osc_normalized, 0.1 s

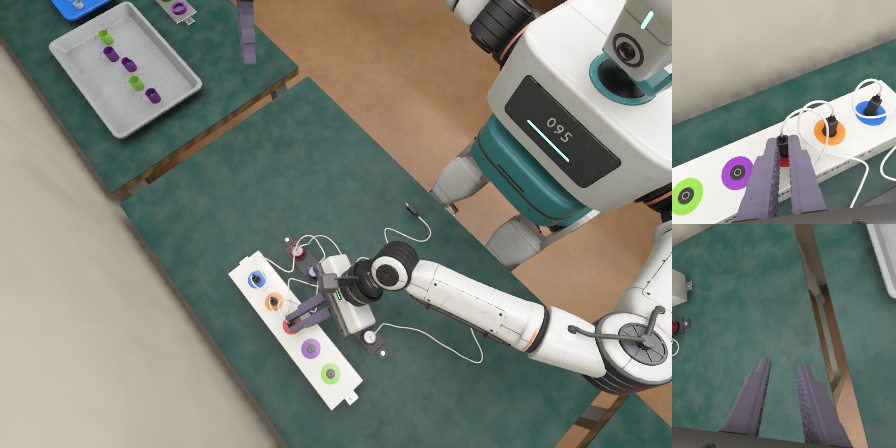R 477 -518 973, 33 30 -89, -21 -90 -38, 30. L 689 -3 857, 70 -13 -70, -18 -98 0, 11. Base. Camera 639 80 1562, -17 -28 -95, -83 55 -1

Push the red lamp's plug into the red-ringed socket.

[0.000, 0.000, 0.000, 0.000, 0.000, 0.000, 0.54, 0.001, 0.000, -0.017, 0.001, 0.008, 0.000, 1.00, 0.000, 0.000, 0.000]
